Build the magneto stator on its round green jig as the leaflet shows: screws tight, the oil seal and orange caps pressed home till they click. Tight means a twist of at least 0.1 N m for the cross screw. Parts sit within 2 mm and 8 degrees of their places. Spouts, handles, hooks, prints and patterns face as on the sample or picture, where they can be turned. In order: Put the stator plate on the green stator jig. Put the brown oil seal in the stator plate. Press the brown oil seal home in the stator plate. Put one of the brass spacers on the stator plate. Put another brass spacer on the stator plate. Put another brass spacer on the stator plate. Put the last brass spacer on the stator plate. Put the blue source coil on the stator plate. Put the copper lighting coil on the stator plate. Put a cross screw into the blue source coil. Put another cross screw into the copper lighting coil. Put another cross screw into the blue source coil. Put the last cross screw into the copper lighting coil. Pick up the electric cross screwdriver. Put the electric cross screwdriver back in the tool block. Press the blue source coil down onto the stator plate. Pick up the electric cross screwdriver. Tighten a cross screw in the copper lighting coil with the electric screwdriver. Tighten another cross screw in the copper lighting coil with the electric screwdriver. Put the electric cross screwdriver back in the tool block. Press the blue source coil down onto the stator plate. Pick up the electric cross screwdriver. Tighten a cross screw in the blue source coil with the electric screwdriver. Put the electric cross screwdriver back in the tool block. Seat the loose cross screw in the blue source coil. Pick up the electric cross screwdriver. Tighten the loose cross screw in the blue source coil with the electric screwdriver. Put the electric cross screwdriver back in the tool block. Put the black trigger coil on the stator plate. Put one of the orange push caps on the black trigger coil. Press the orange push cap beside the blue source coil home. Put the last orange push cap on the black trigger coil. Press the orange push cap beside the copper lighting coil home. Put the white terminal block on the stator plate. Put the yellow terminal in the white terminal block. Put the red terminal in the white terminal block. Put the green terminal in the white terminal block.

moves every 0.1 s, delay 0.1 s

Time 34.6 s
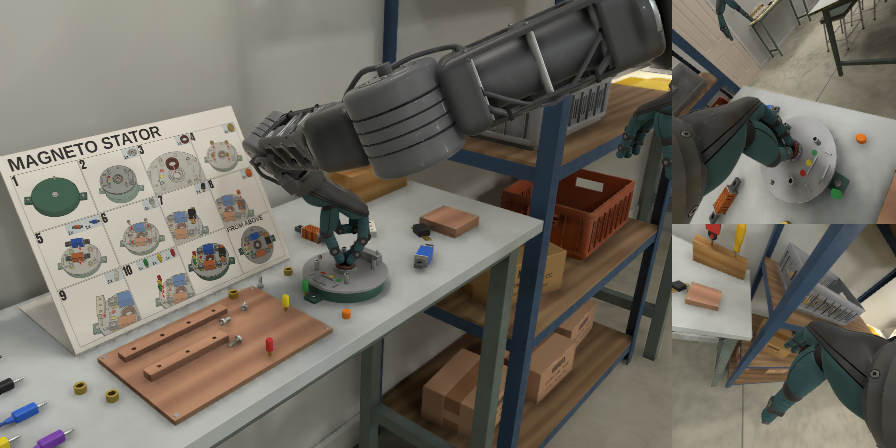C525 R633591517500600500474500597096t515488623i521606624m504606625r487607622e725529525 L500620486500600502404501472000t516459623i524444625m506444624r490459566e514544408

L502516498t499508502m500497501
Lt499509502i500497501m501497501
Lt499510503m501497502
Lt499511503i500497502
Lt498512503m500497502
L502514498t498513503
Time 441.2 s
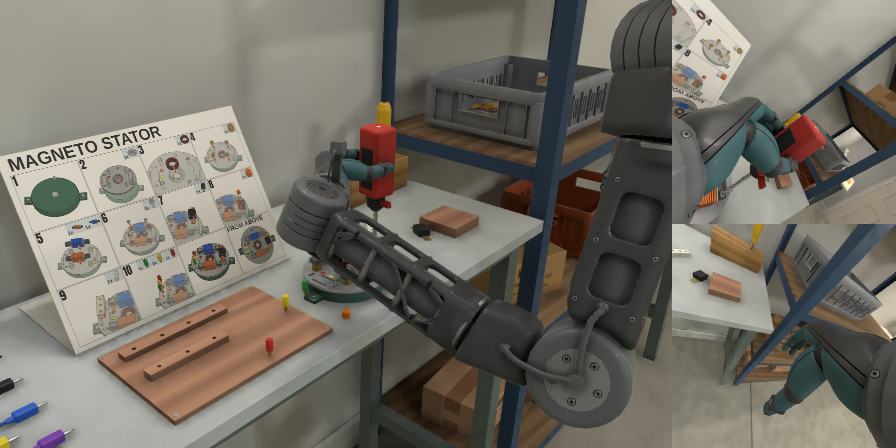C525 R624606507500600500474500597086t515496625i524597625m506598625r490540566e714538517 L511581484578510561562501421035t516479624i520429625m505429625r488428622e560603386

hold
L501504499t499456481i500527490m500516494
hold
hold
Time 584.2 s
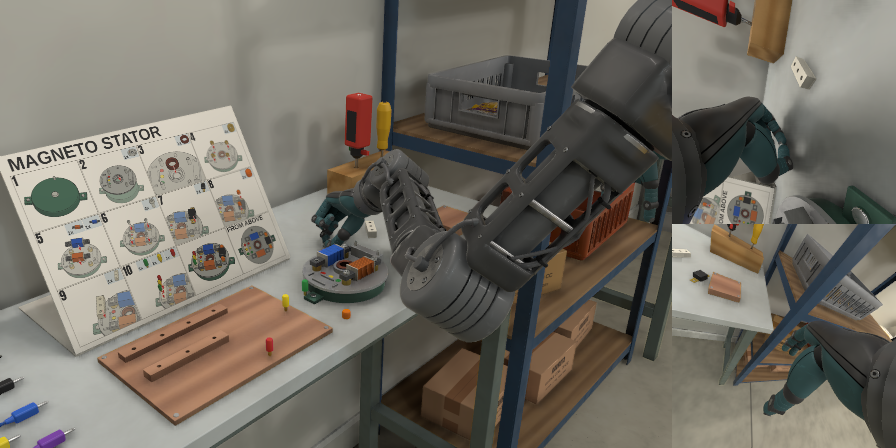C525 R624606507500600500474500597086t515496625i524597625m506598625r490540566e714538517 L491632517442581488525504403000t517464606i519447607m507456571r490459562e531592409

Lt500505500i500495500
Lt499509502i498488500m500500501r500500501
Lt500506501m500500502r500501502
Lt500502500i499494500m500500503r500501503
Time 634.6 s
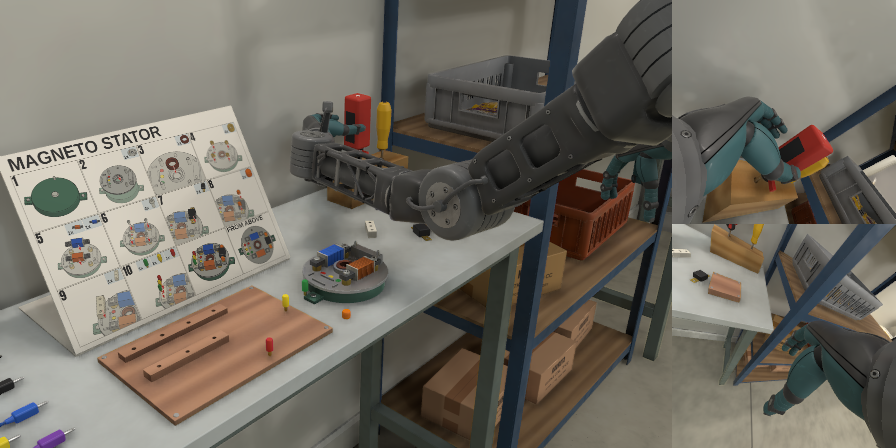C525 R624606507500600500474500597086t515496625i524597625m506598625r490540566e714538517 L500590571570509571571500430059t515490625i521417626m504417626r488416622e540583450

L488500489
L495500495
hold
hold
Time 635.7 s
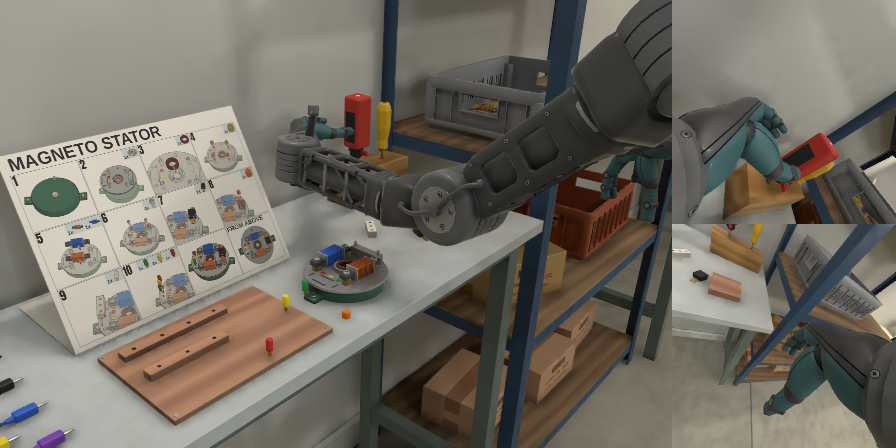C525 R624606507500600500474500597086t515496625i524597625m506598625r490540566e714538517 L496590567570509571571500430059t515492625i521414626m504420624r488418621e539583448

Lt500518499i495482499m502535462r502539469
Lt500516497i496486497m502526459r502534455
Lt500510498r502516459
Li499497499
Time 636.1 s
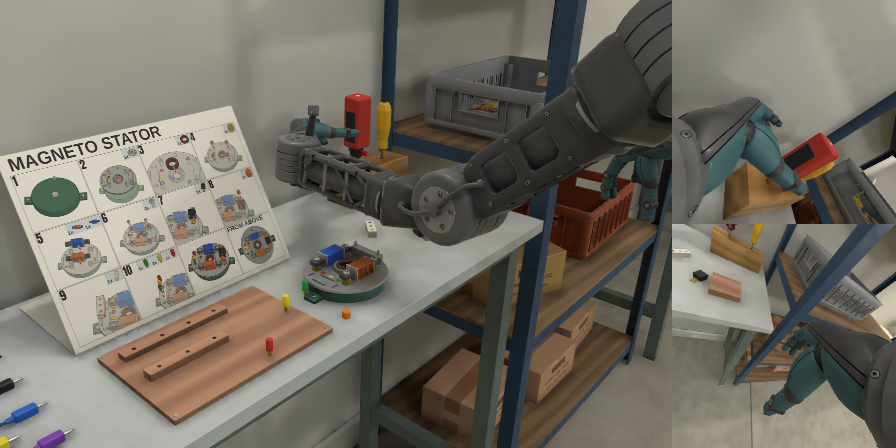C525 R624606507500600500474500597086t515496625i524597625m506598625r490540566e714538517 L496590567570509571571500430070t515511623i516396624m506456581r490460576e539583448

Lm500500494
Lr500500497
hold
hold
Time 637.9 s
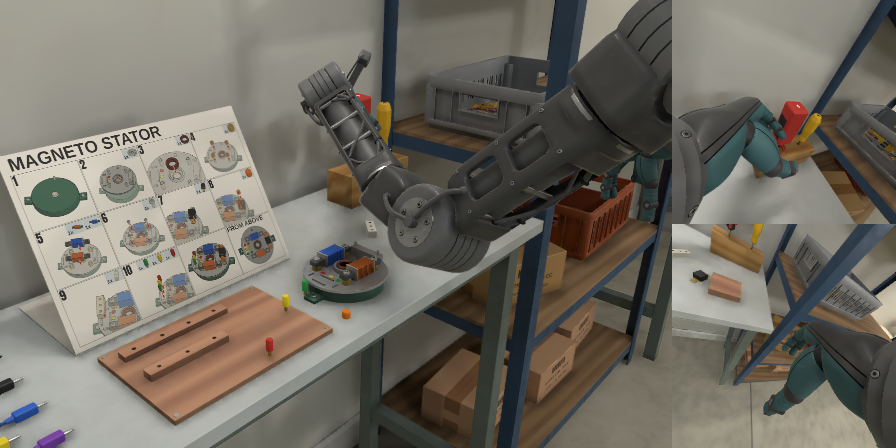C525 R624606507500600500474500597086t515496625i524597625m506598625r490540566e714538517 L513584553563563545558501418024t515482625i516429625m506456574r490460566e528584431

L518497487490505514500t501482496i501513497m500500499r500500498
L519498487491505515500t499505501i498489502m500500502r500501501
L519499486492506516500i499490502
L519498487492506516500
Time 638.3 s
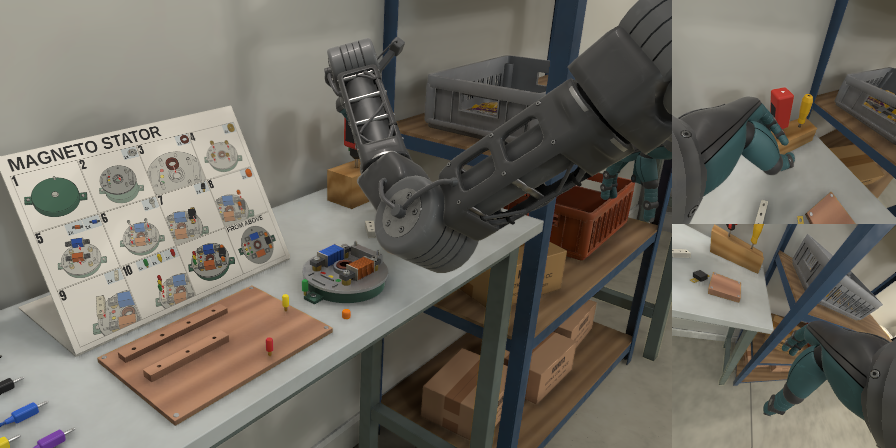C525 R624606507500600500474500597086t515496625i524597625m506598625r490540566e714538517 L521584547549581530551501414011t515472623i516436624m506457574r490460565e524581429

L519498487492505516500
L520498487492505516500
L520500487492506516500e492490501
L520502487492506516500
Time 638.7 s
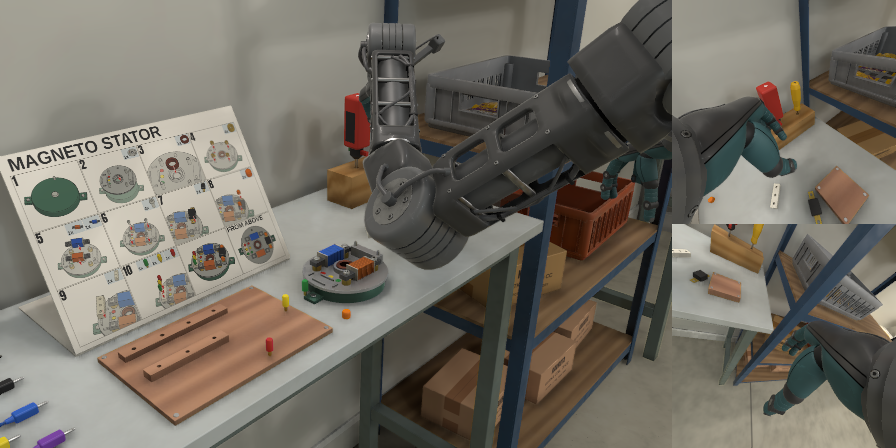C525 R624606507500600500474500597086t515496625i524597625m506598625r490540566e714538517 L528584541530594517544502410022t514479624i515428625m506456575r490460566e521578428

L519506487492505516500
L520512487492505515500
L518520489493505513500
L513527491494504510500
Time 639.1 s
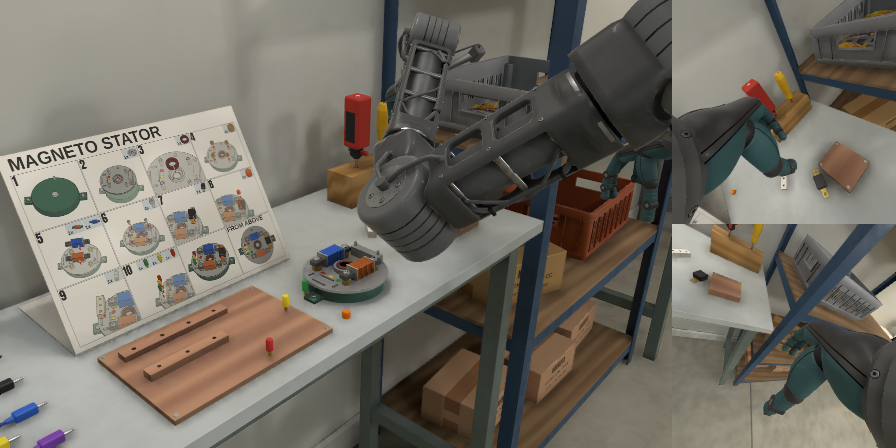C525 R624606507500600500474500597086t515496625i524597625m506598625r490540566e714538517 L536588535508600505536501407022t514479624i515428625m506457575r490460566e520577429

L508531495497502506500
L504531498499501502500
L501531499
L500529500500500500500
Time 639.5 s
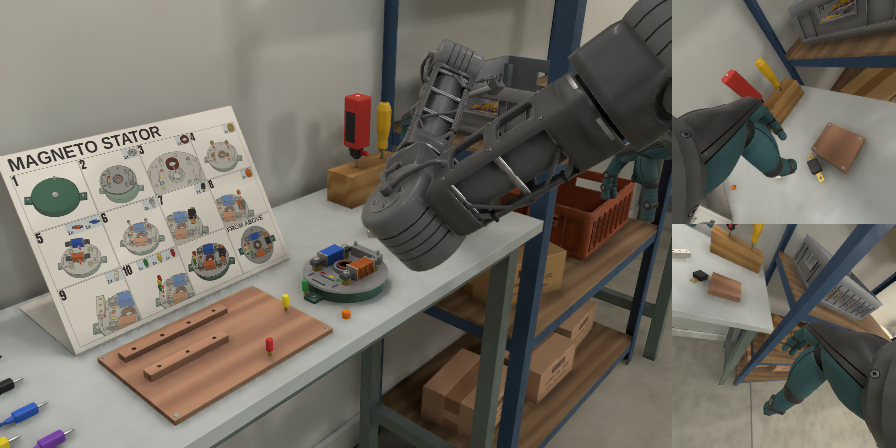C525 R624606507500600500474500597086t515496625i524597625m506598625r490540566e714538517 L538601533501600500534500406022t514479624i515428625m506456575r490460566e522580426

L500529500
L501530500
L500530500
L500529500
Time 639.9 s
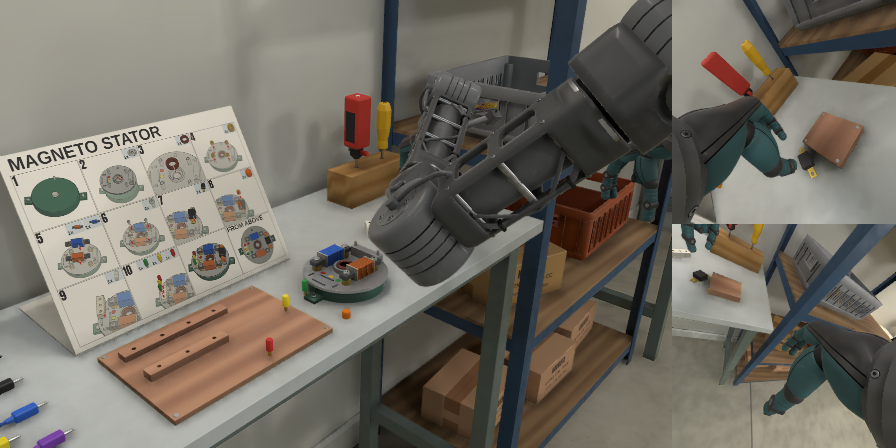C525 R624606507500600500474500597086t515496625i524597625m506598625r490540566e714538517 L538613533500600500534500406022t514479624i515428625m506456575r490460566e524583423

L500527500
L501523499
L500514499
hold
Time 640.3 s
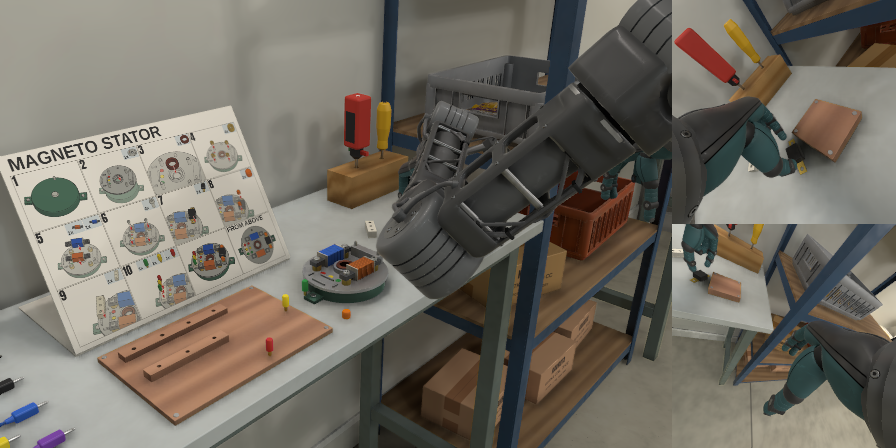C525 R624606507500600500474500597086t515496625i524597625m506598625r490540566e714538517 L538624533500600500534500406022t514479624i515428625m506456575r490460566e526585421

hold
hold
hold
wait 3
L500504501
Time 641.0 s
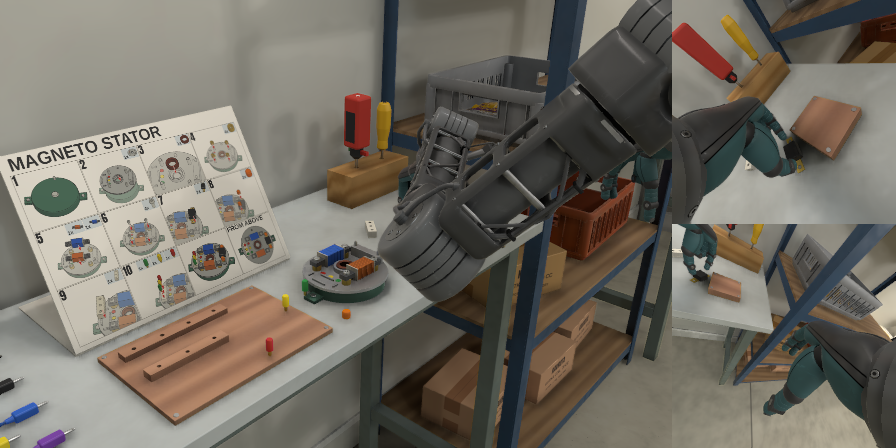C525 R624606507500600500474500597086t515496625i524597625m506598625r490540566e714538517 L538624533500600500534500406022t514479624i515428625m506456575r490460566e526585421

L500508501
L500510500
L500508500
hold
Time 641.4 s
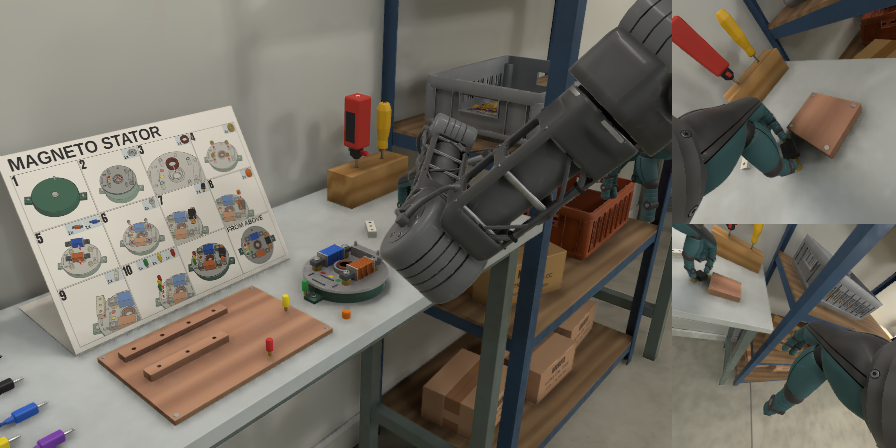C525 R624606507500600500474500597086t515496625i524597625m506598625r490540566e714538517 L538628533500600500534500406022t514479624i515428625m506456575r490460566e526586421

hold
L500500500
hold
Lt501494500i500506500
Lt501498500i500502500
Lt501494499i500506499m500500498r500499499
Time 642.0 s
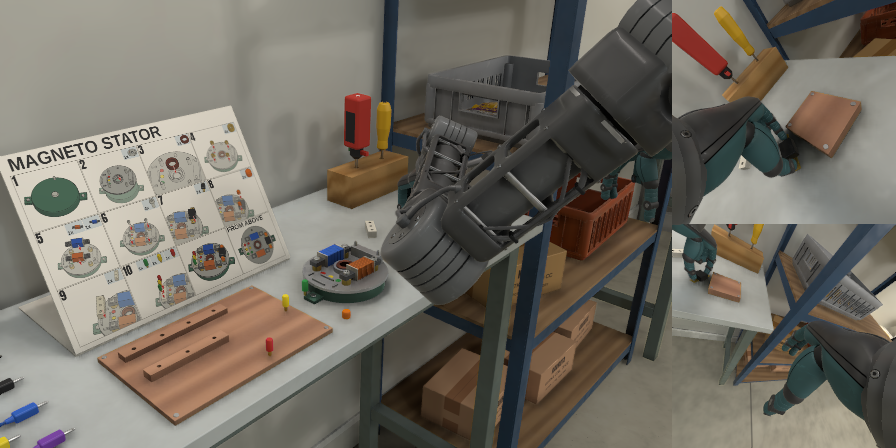C525 R624606507500600500474500597086t515496625i524597625m506598625r490540566e714538517 L538628533500600500534500406018t515476624i515431626m506457575r490460566e526586421

Lt500496500i500506500m500500499r500499500
Li500504500m500500501
Lt500499500i500501500m500500501
Lt501494499i501505498m500500498r500500498
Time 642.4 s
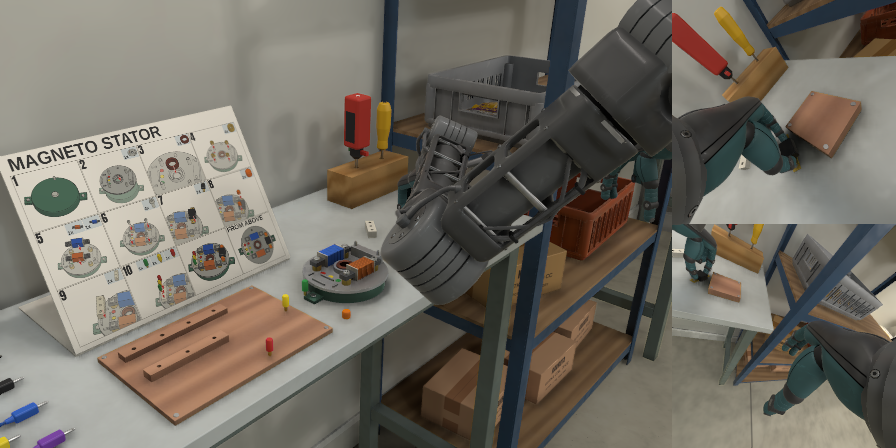C525 R624606507500600500474500597086t515496625i524597625m506598625r490540566e714538517 L538628533500600500534500406015t515475624i515433626m506457574r490459566e526586421

Lt501493498i501507498m500500497r500500497
Lt501491498i501509498m500500497
Lt500491498m500500497r500500497
Lm500500497r500500497
Lm500500497
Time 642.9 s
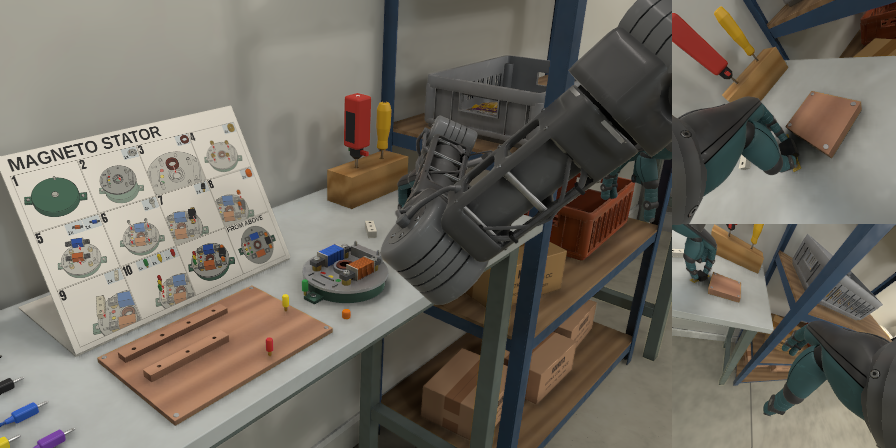C525 R624606507500600500474500597086t515496625i524597625m506598625r490540566e714538517 L538628533500600500534500406013t515474624i516434625m506456570r490459561e526586421

Lm500500497r500499497
hold
L496500498m500500497r500499497
L492500496
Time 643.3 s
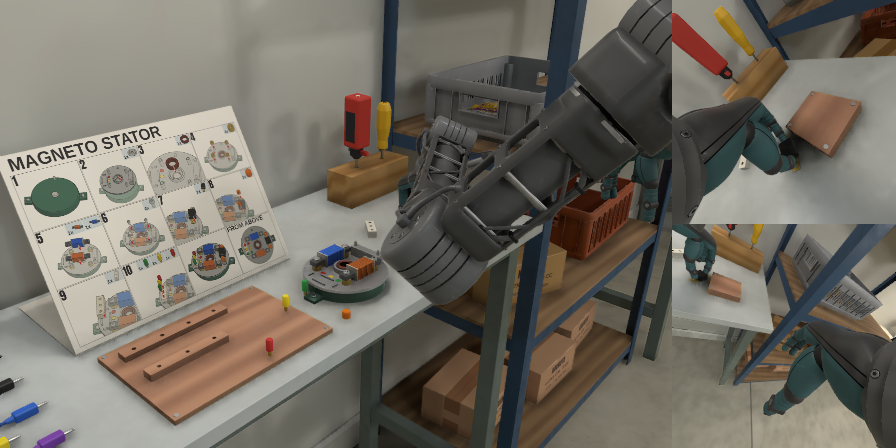C525 R624606507500600500474500597086t515496625i524597625m506598625r490540566e714538517 L538628533500600500534500406013t515474624i516434625m507456566r490458558e526586420

L489500494t501491498m500500497r500499498
L489500494
L490500495
L491500496m500499499
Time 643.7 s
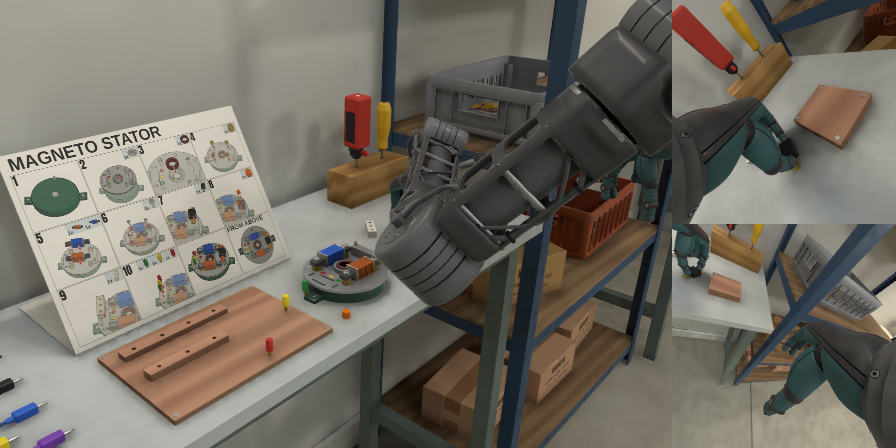C525 R624606507500600500474500597086t515496625i524597625m506598625r490540566e714538517 L533628530500600500534500406013t515474624i515434625m507456563r490457556e524585418

L494500497
hold
hold
hold
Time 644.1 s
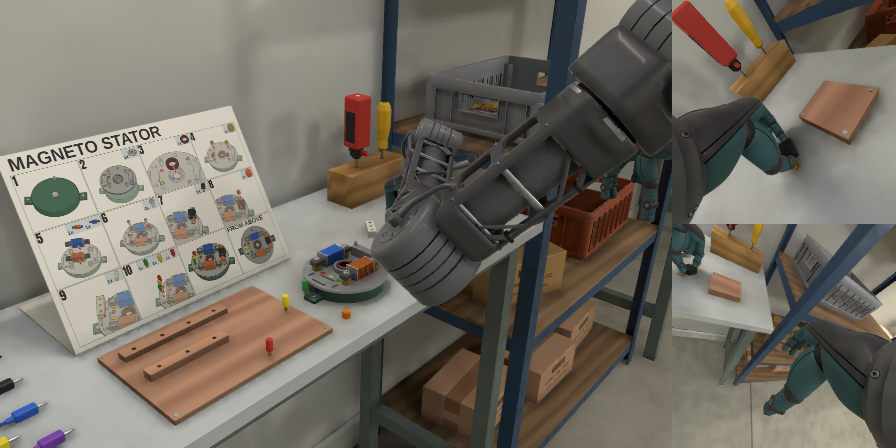C525 R624606507500600500474500597086t515496625i524597625m506598625r490540566e714538517 L532628530500600500534500406014t515474624i515434625m507455563r490457556e523584417

Lt501496499i501504499
Lt500499500i500501500
Lt500502500i500498500
Lt500504500i500496500
Lt500504500i500496500
Li500496500m500500501r500500501
Lt500501500m500501505r500502505
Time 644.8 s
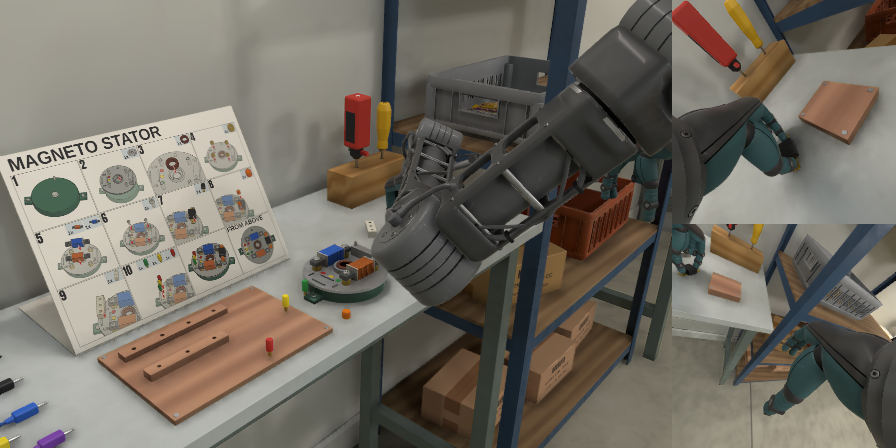C525 R624606507500600500474500597086t515496625i524597625m506598625r490540566e714538517 L532628530500600500534500406020t515478624i515430626m507455563r490457556e523584417

Lm500502507r500501505
Lm500501507r500501505
Lm500500506r500501505
L500496500m500499504r500501504e496497501
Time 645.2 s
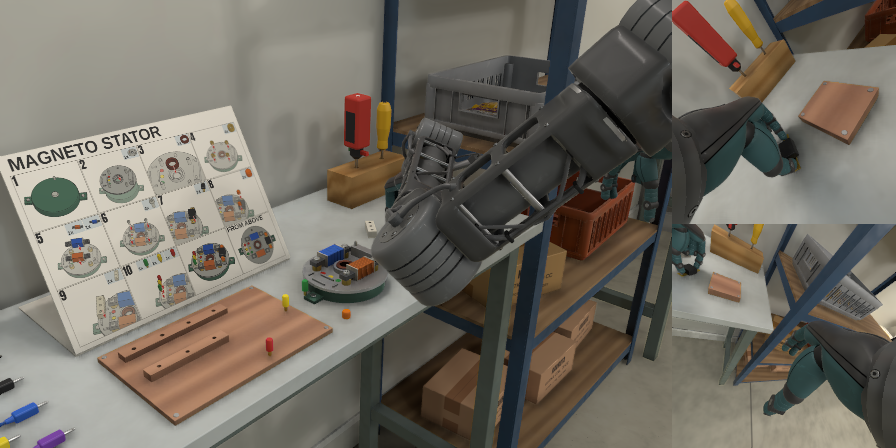C525 R624606507500600500474500597086t515496625i524597625m506598625r490540566e714538517 L532628530500600500534500406021t515478624i515428626m507457570r490459562e523584417

L500487500r500501503
L499485500m500500501
hold
L500498500m500500501
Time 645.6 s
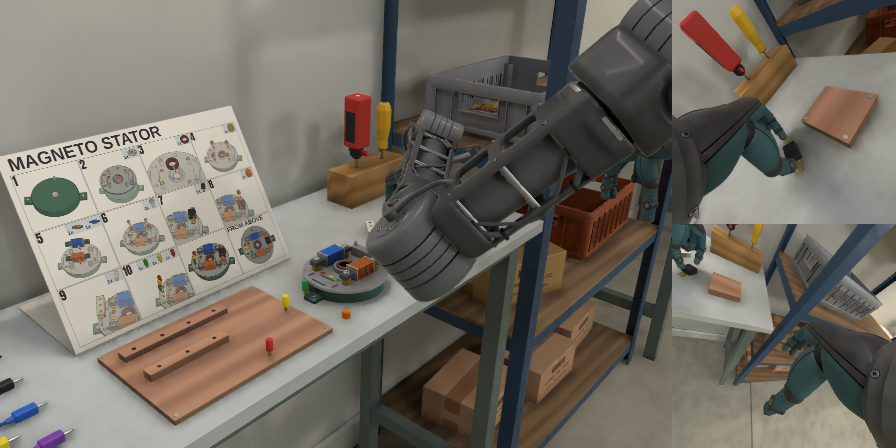C525 R624606507500600500474500597086t515496625i524597625m506598625r490540566e714538517 L532624530500600500534500406021t515478624i515428626m507457574r490460566e522583417

hold
L500500500
Lt500501500i500498500
Lt500508502i501490502m499499512
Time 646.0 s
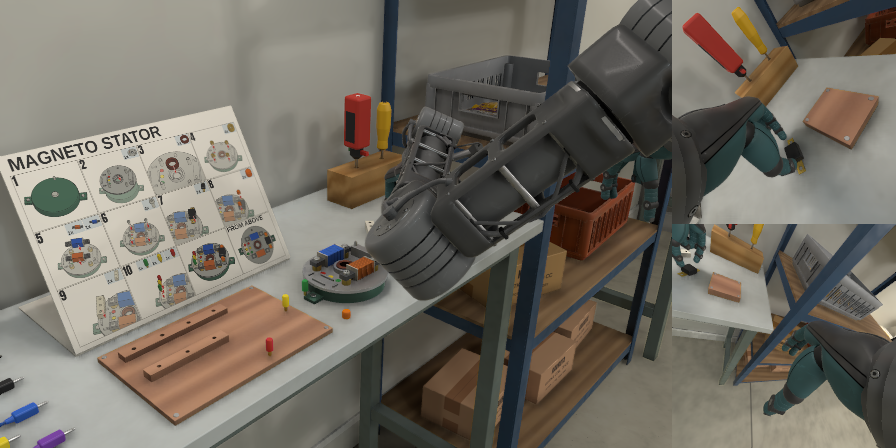C525 R624606507500600500474500597086t515496625i524597625m506598625r490540566e714538517 L532624530500600500534500406022t515478624i516427626m507456574r490460566e522583417

Lt500520502i504481502m498487534
Lt500528499i505473499m499456547
Lt500525497i506477497m501443537
Li505487497m502454516
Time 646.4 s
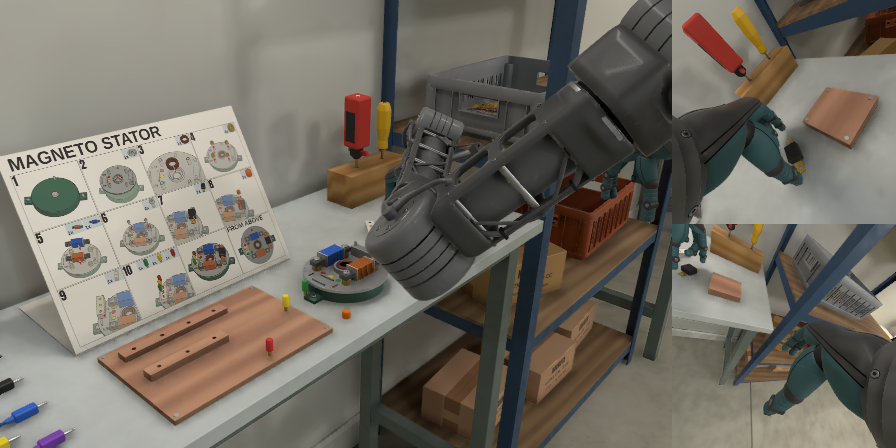C525 R624606507500600500474500597086t515496625i524597625m506598625r490540566e714538517 L532624530500600500534500406082t515505625i521399626m505419624r490460566e522583417

Lm501475501
hold
hold
L500490500500501500500t500489501i500512500m500512500
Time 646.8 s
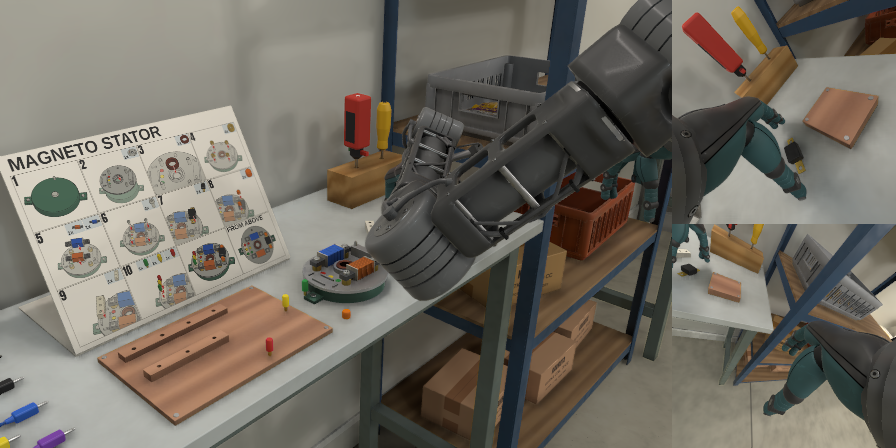C525 R624606507500600500474500597086t515496625i524597625m506598625r490540566e714538517 L532624530500600500534500406096t515512623i524396625m506394625r490460566e522583417

L500482500500504500500
L499485500500510500500t500486501i500511500m500513500
L500494500500515500500t500488500i500511500m500512500
L500499500500518500500t500488500i500513500m500512500
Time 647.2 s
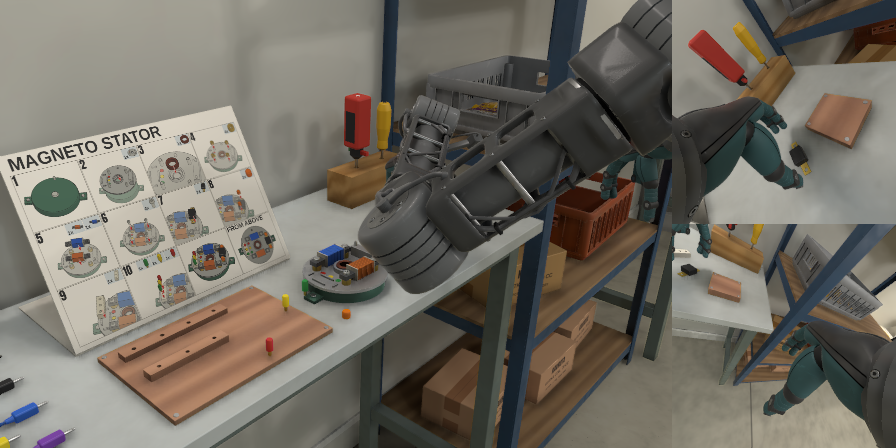C525 R624606507500600500474500597086t515496625i524597625m506598625r490540566e714538517 L532618529500600500521500402071t515496625i524411625m506410625r490460566e518580417

L500500500500519500500t500488500i500512500m500512500
L499500500500519499500t500489500i500512500m500512500
L500500500500519499500t500490500i500505500m500510500
L500500500500519500500t500492500i500505500m500505500
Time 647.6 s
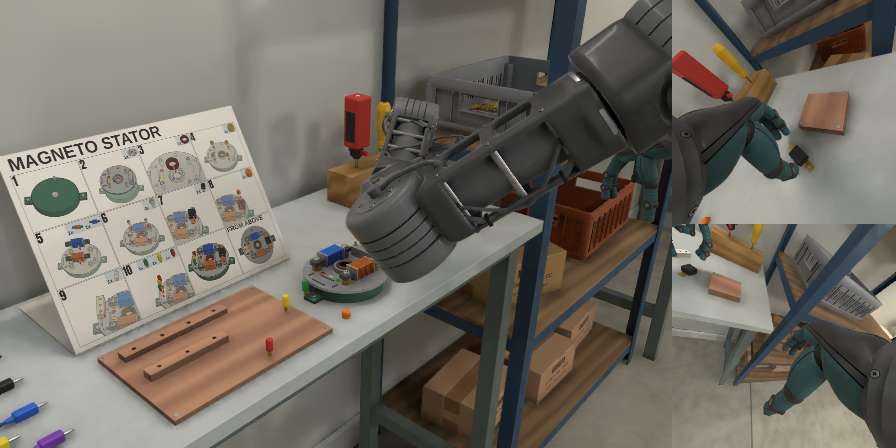C525 R624606507500600500474500597086t515496625i524597625m506598625r490540566e714538517 L532618530500600500493500400042t515482624i524426625m506426625r490460566e515576417

L501500500500519500500t500498500i500503500m500503500
L500501500500519500500t500501500i500501500m500501500
L500500500500519500500t501493499i500504499m500505499r500500499
L500500500500519500500t500499500i500501500m501500500r500499500
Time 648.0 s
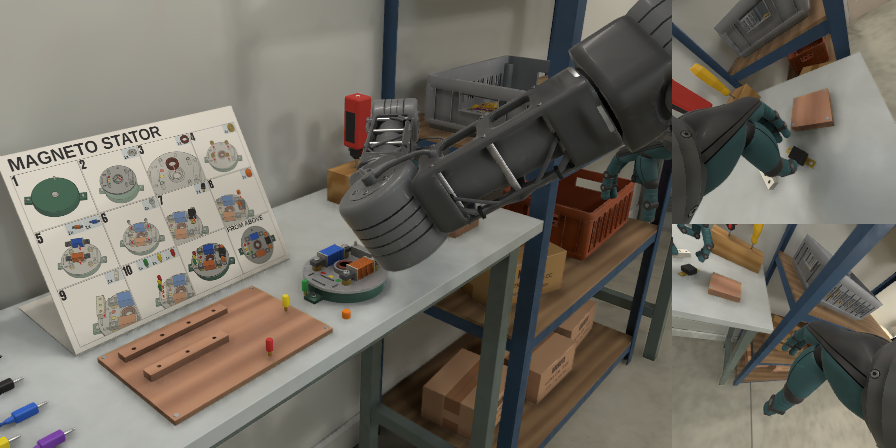C525 R624606507500600500474500597086t515496625i524597625m506598625r490540566e714538517 L532618530500600500466500406035t515479624i524428625m506429625r490460566e514573418

L500500500500519500500t501492498i500504499m500503499r500500499
L500500500500520500500t500502500i500499500m500498500r500500501
L500500500500520500500
L500500500500519499500m500498501
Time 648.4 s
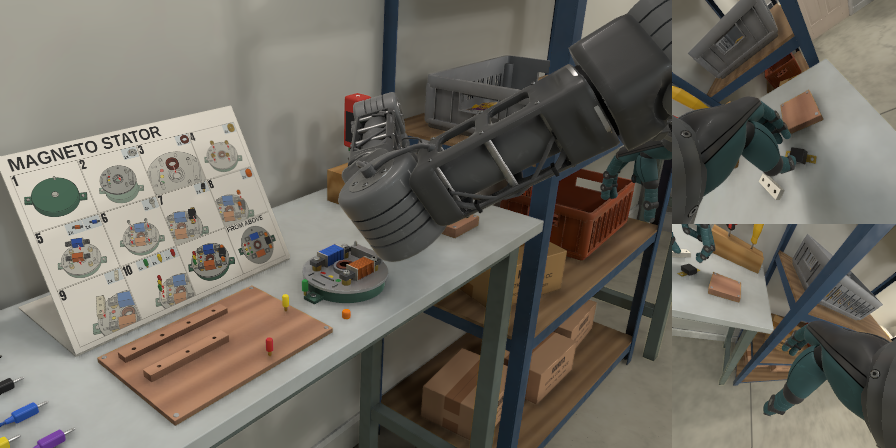C525 R624606507500600500474500597086t515496625i524597625m506598625r490540566e714538517 L532618530500600501440501420032t515476624i524430625m506429625r490460566e514572423

L500500501500519499500
L500500501500519500500
L500500500500519501500
L500500500500519500500
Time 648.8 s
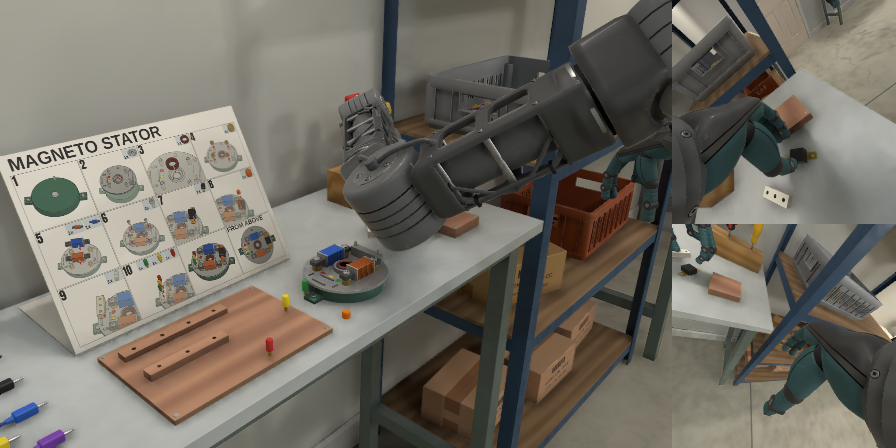C525 R624606507500600500474500597086t515496625i524597625m506598625r490540566e714538517 L532618530501600501420501440034t515478624i524429625m506428625r490460566e516572429

L500500500500519500500
L500500500500518500500
L500503500500517500500
L500511500500511500500
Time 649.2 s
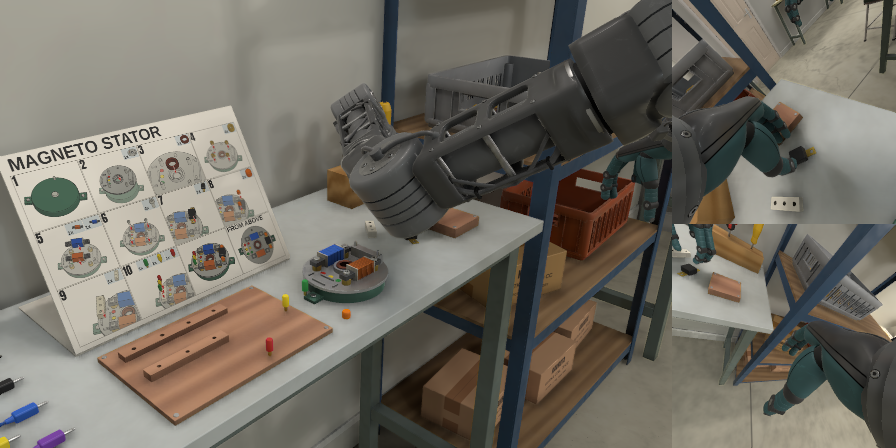C525 R624606507500600500474500597086t515496625i524597625m506598625r490540566e714538517 L532619530501600501407502463034t515478624i524429625m506429625r490460566e518571436

L500518500
L500515499
hold
hold
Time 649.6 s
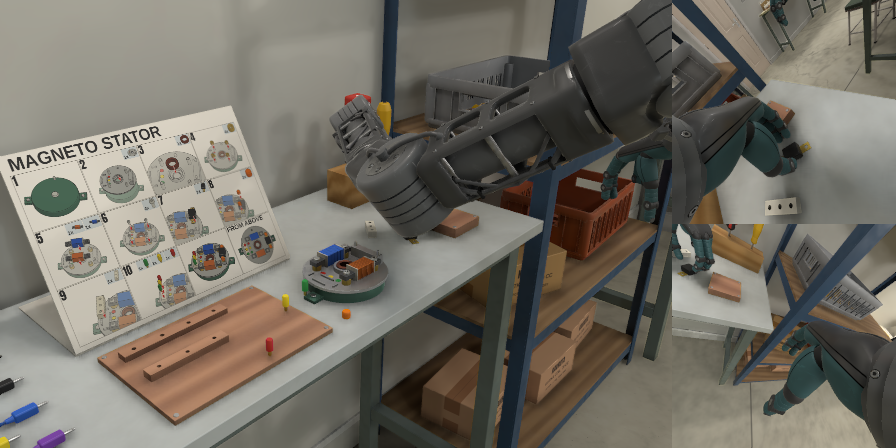C525 R624606507500600500474500597086t515496625i524597625m506598625r490540566e714538517 L532624530501600501406501467034t515478624i524429625m506429625r490460566e520572437

L500499501
hold
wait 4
L500505500
L500509500
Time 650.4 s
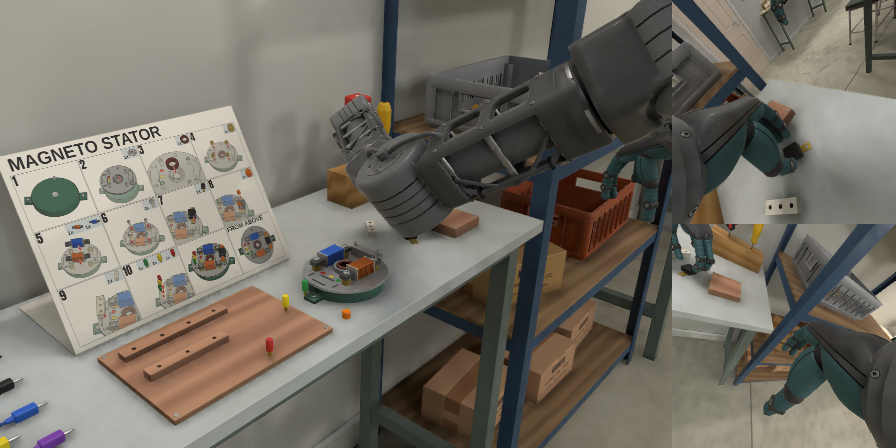C525 R624606507500600500474500597086t515496625i524597625m506598625r490540566e714538517 L532624530501600501406501466034t515478624i524429625m506429625r490460566e520572437

L500511500
L500509500
L500506500
hold
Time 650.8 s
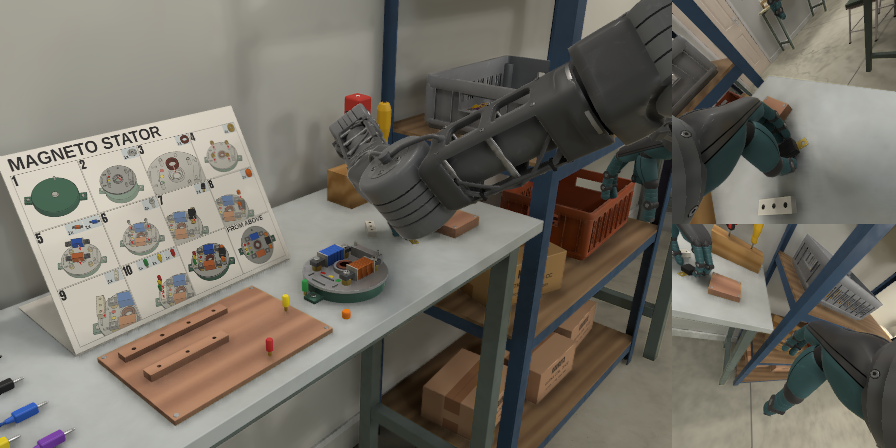C525 R624606507500600500474500597086t515496625i524597625m506598625r490540566e714538517 L532628530501600501406501466034t515478624i524429625m506429625r490460566e521573438

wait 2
Lt500495500i500504500m500505500
hold
Lm500505500
Lt500496501i500503501m500505500
